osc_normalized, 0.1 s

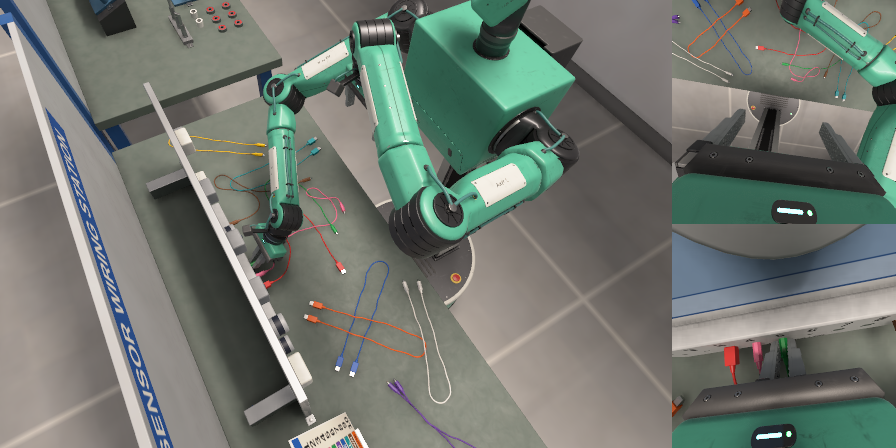R 687 -37 57, 58 1 -82, 1 -100 0, 12. L 344 -49 493, 0 0 -100, 0 -100 0, 110. Base. Camera 753 497 1216, -26 -40 -88, -87 49 3

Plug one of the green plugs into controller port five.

[0.000, 0.000, 0.000, 0.000, 0.000, 0.000, 0.57, 0.000, 0.000, 0.000, 0.000, 0.000, 0.000, -1.00, 0.000, 0.000, 0.000]
